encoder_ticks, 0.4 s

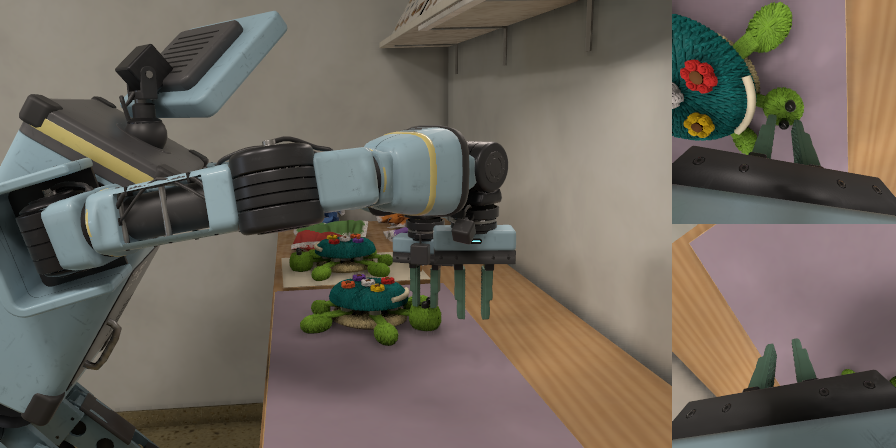R joints 137 32 -104 68 -77 89 137, 639 -258 138, 0 -1 -100, -98 21 0, 23. L joints 124 -1 -91 50 92 -89 -66, 624 -8 73, 0 -1 -100, 89 -46 0, 23. Torso joints 325. Base. Camera 383 -1097 440, 7 98 -19, 100 -8 -3
3607,2412,864,2819,1172,3064,3601,23,3454,2036,1007,2621,3100,1034,1299,23,325,0,0,2048

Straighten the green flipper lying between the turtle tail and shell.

3608,2412,864,2819,1172,3064,3602,23,3500,2033,1041,2612,3114,979,1296,26,325,0,0,2048
